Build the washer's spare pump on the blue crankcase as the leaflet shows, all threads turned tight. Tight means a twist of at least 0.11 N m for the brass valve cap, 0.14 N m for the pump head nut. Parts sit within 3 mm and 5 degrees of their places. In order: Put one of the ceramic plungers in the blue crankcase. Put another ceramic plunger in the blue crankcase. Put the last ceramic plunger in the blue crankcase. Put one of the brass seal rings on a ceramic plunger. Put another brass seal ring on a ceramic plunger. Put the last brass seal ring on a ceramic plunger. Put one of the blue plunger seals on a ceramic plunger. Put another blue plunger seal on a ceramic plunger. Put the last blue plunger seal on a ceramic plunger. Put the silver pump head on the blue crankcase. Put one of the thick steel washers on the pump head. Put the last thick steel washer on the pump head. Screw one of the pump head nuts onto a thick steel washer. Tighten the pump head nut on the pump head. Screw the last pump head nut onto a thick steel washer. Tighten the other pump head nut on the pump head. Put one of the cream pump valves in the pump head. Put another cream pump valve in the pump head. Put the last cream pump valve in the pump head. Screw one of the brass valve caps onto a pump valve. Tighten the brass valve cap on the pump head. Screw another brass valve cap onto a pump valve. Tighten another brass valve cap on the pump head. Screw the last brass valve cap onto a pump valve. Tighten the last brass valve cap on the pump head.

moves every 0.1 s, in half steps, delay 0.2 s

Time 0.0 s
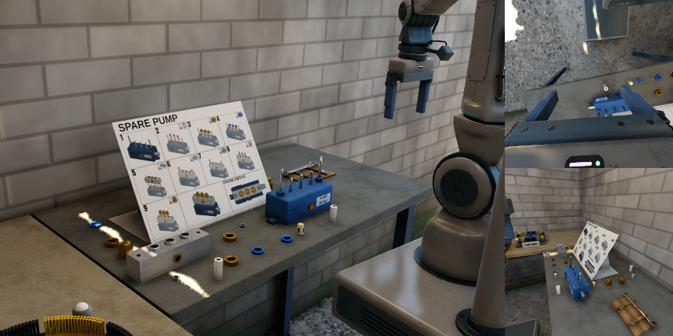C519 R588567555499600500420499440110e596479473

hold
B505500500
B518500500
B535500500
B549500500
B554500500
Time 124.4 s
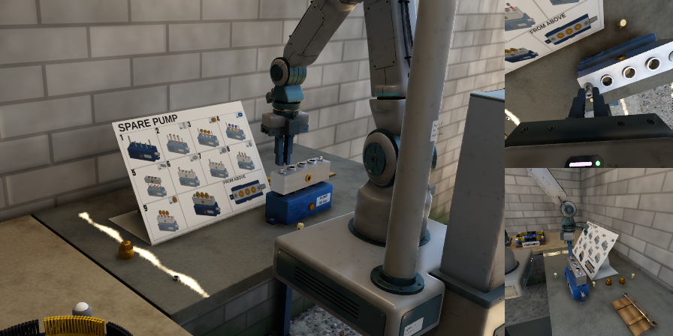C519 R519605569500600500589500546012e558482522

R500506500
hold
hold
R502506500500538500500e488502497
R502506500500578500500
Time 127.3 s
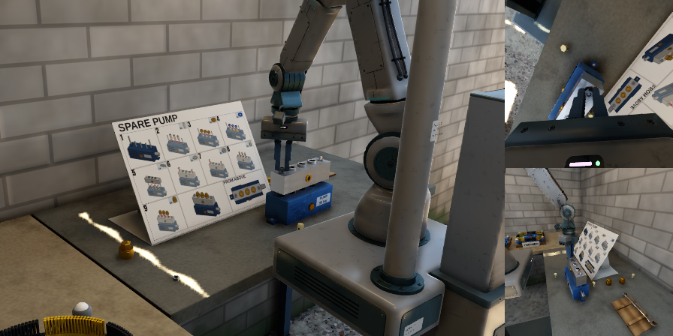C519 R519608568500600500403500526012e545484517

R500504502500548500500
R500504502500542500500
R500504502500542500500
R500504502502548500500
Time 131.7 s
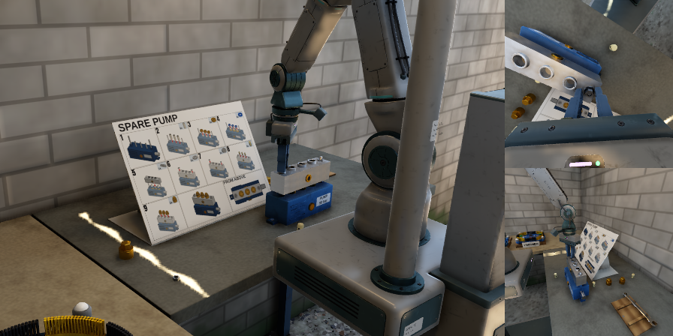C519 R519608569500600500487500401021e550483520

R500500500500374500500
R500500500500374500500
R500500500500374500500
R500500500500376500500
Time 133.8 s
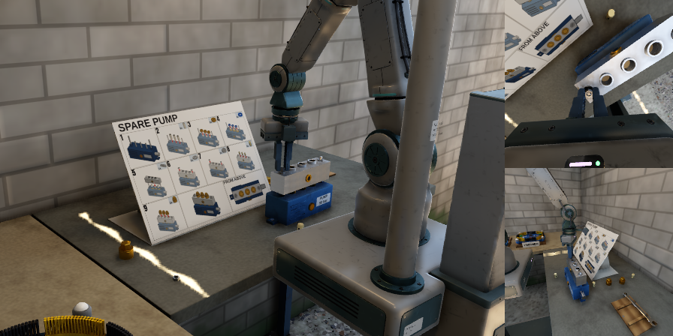C519 R519608569500600500599500514012e555483524

R500500500500624500500
R500500500500626500500
R500500500500626500500
R500500500500626500500
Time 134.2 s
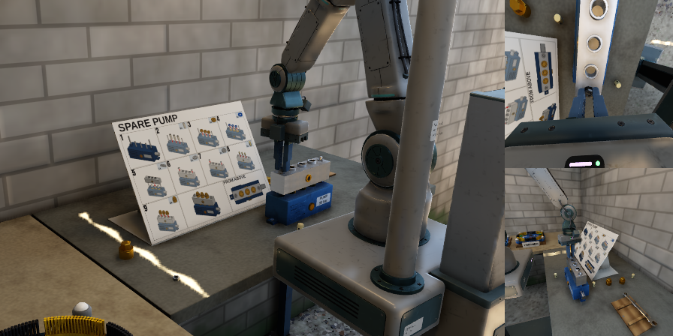C519 R519608569500600500576500435012e553483522

R500500500500626500500
R500500500502626500500
R500500500502626500500
R500500500500626500500
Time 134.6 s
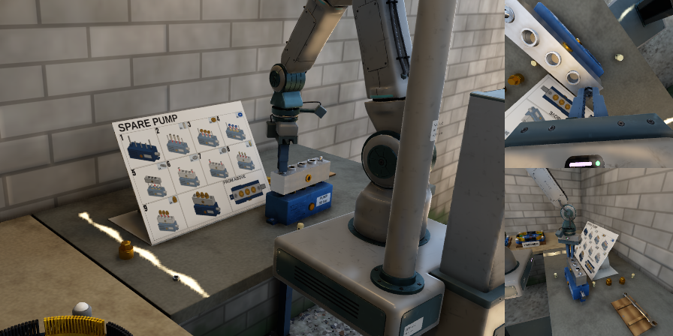C519 R519608569500600499499499400012e551483521

R500500500500624500500
R500500502500624500500
R500500502502626500500
R500500502502626500500
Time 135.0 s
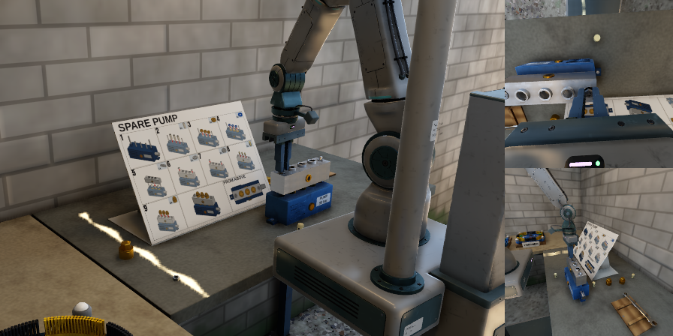C519 R519608568500600500424500435012e548483520

R500500502502626500500
R500500502502626500500e481502485
R500500502502626500500
R500498502502626500500
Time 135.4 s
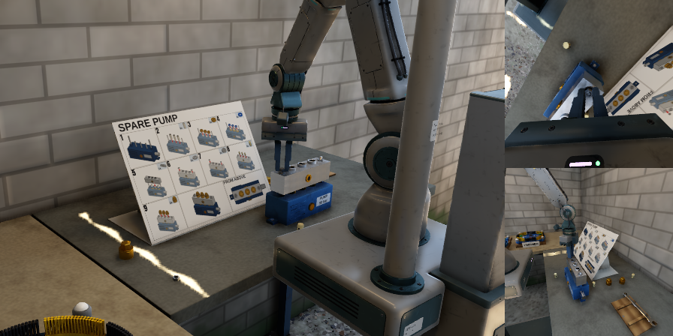C519 R519608568500600500401500516012e546484518

R500498502502626502500
R500498502502624502500
R500498502502624500500
R500498502502626500500
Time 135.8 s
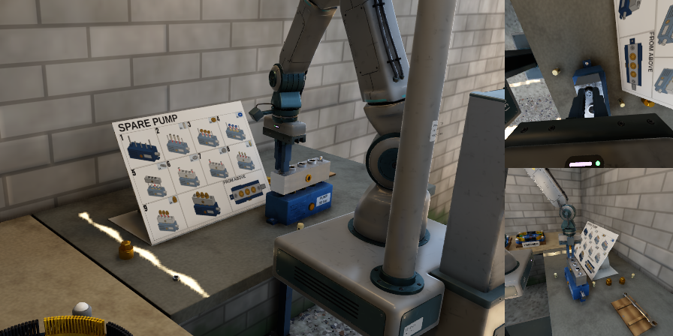C519 R519608568500600500449500586012e542484515

R500498502502626500500e469508479
R500498502502626500500
R500498502502622500500
R500498500502612502500
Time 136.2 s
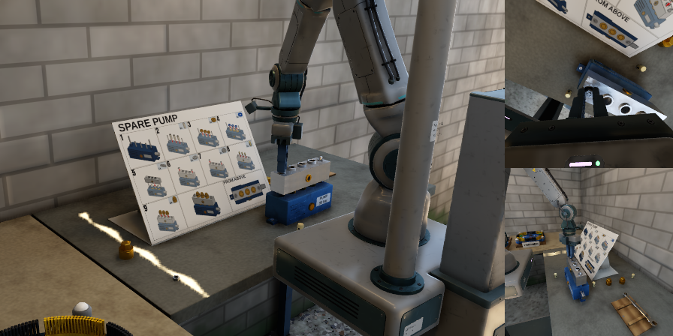C519 R519609568500600499532501595012e537485512

R500498500502596502500
R500496500502560500500
hold
hold
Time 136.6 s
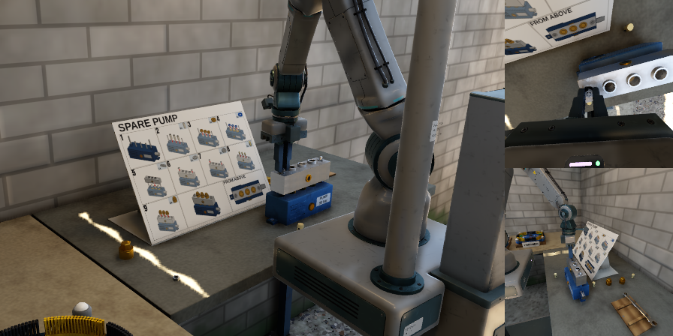C519 R519609569500600500587500550012e531487508

hold
R500496500500500500510
R500496500500500500509
R500498500
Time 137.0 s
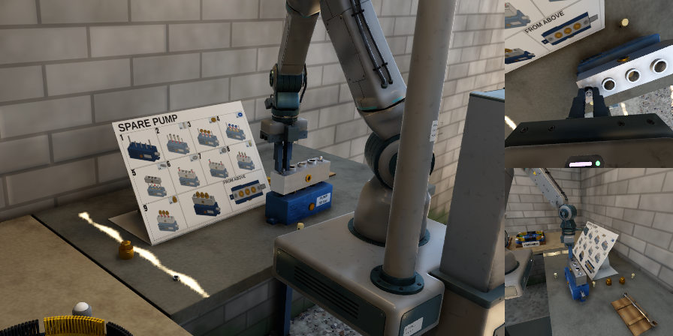C519 R519609569500600500589500546013e530488507

hold
R500502500500478500500
R502502500500440500500
R502500500498406500500
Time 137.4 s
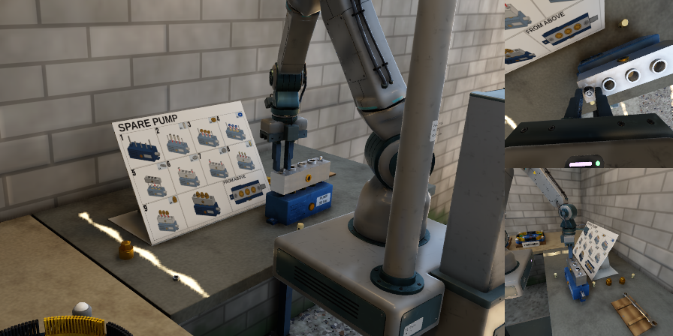C519 R519608569500600500589500546021e530488507

R502500500498386500500
R500500500500378500500
R500500500500376500500
R500500500500376498500
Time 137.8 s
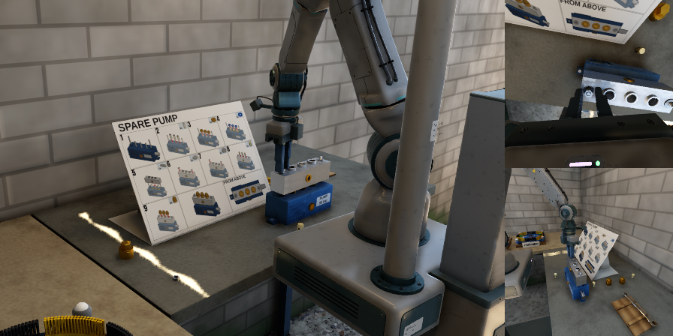C519 R519608569500600500542500591021e535486511

R500500500500374498500
R500500500500374500500
R502500500498374500500
R502500500498376498500
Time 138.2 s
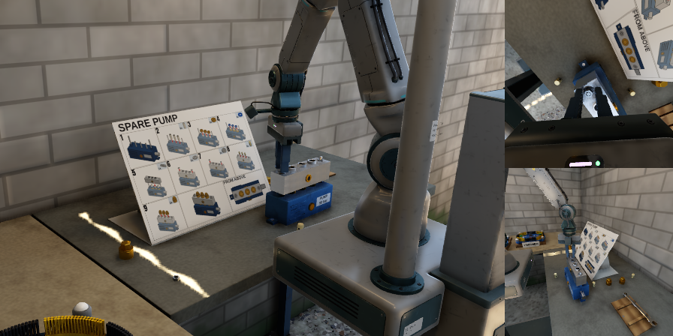C519 R519608569500600500458500591021e541484514

R500500500498376498500
R498500500500376500500
R500500500500374500500
R500500500500374500500
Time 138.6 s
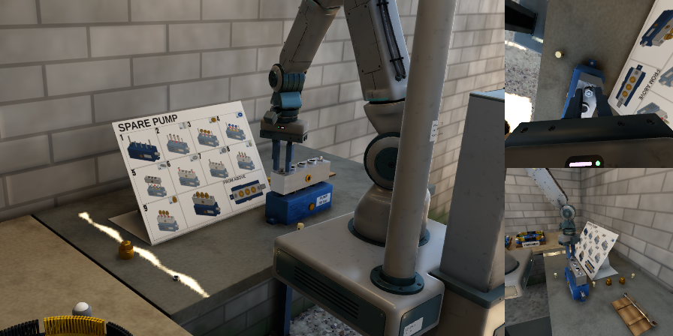C519 R519608569500600500404500528021e545484517

R500500500498374500500
R500500500498374500500
R500500500500376500500
R500500500500376500500e506500504
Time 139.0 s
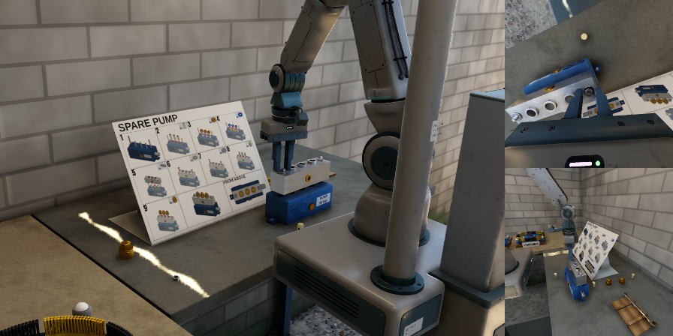C519 R519608569500600500417500445021e548483519

R500500500500374500500
R500500500500374500500
R500500500500374500500
R500500500500374500500
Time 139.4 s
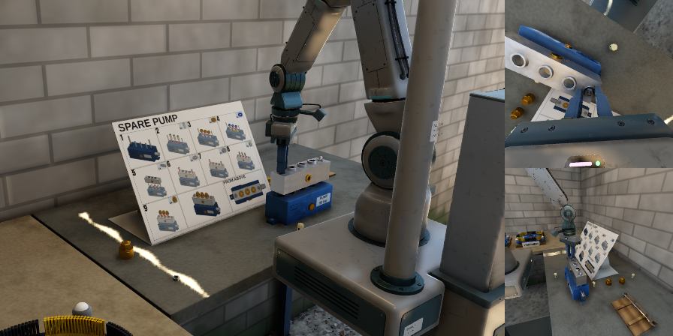C519 R519608569500600500488500401021e550483520

R500500500500374500500
R500500500500376500500
R502500500500376500500
R500500500500374500500
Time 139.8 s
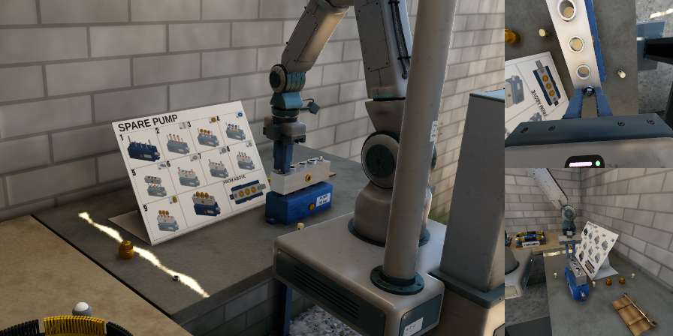C519 R519608569500600500567500426021e552483522

R500500500500374500500
R500500500500380500500
R500500500500394500500
R500500500500422500500
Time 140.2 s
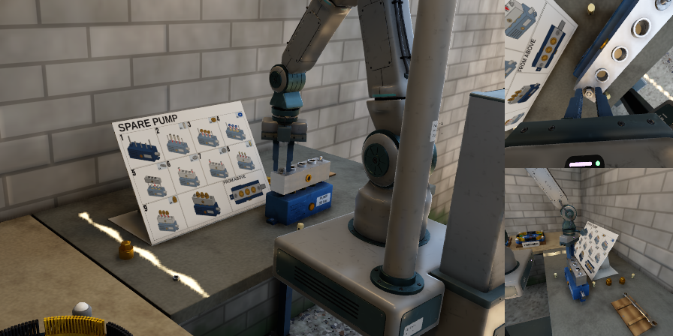C519 R519608569500600500600500503021e554483524

R500500500500460500500
hold
hold
R500500500500500500479
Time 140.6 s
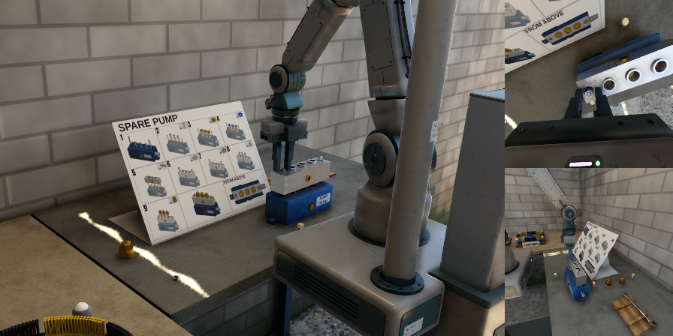C519 R519608569500600500589500546021e556483525

hold
hold
hold
R500500500500508500500
R500500500500540500500
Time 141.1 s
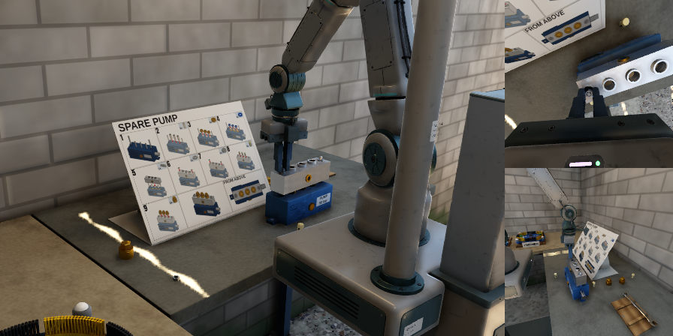C519 R519608569500600500589500547012e556483525

R500500500500578500500
R500500500500606500500
R500500500500618500500
R500500500500624500500
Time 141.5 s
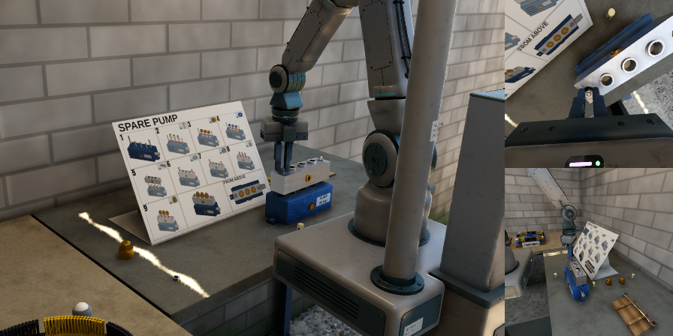C519 R519608569500600500599500513012e555483525

R500500500500626500500
R500500500500626500500e483500489
R500500500500626500500
R500500500502626500500
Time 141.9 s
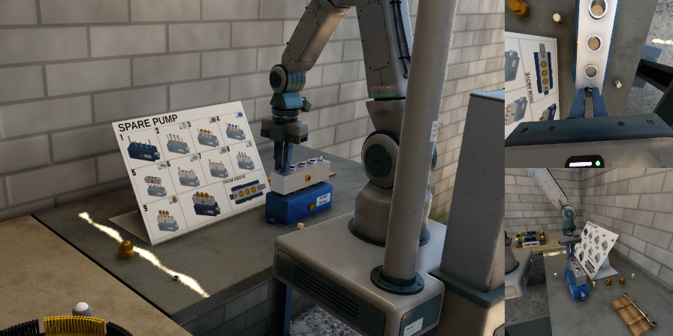C519 R519608569500600500575500434012e553483523

R500500500502626500500
R500500500500624500500
R500500500500624500500
R500500500500626500500
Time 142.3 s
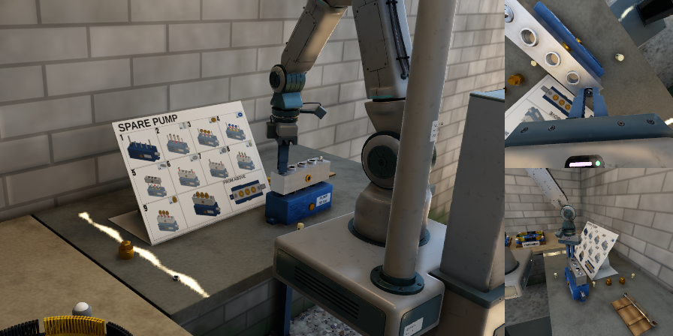C519 R519609569500600500499500400012e551483521

R500500500500626500500
R500500500500626500500
R500500500500626500500
R500498502502626500500
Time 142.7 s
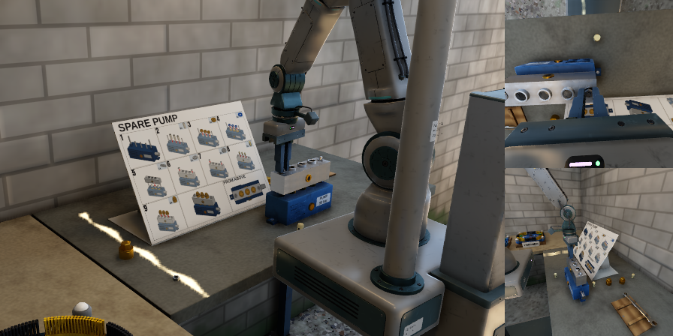C519 R519609568500600500424500435012e548484520

R500498502502624500500
R500498502502624500500
R500498502502626500500
R500498502502626500500e477502485
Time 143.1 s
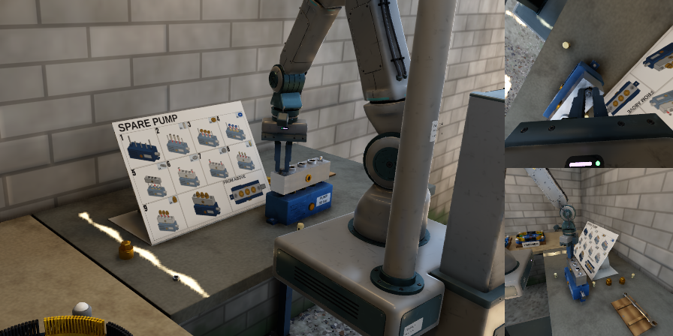C519 R519609568500600500401500516012e546484518

R500498502502626500500
R500498502502626500500
R500498502502626502500
R500498502502624502500
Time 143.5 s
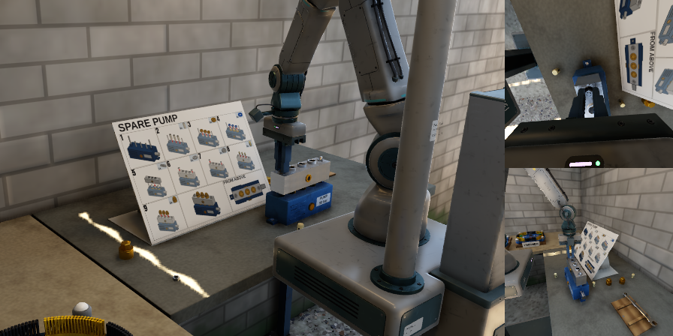C519 R519609568500600499448501586012e541484515

R500498502502624500500
R500498502502626500500
R500496502502620500500
R500496502502590500500
